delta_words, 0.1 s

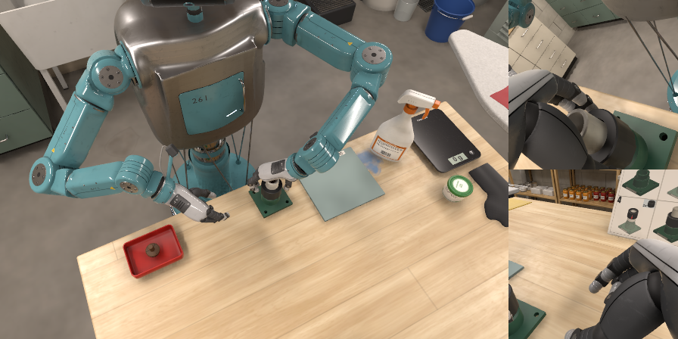R -82 826 400, 55 75 37, 56 -1 -83, 32, tips 15 14 124, 15 79 126, 7 44 74. L 57 884 488, 2 100 1, 100 -2 -6, 68, tips 15 -5 124, 21 -88 125, 4 -88 125. Base. Camera 963, 1 85 52, 100 -1 0

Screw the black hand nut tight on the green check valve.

R right 0 close 1t500500500i500500500m500500500 L up 1 tipnear 1 ccw 25 close 1t500500500i500500500m500499500 B500500500
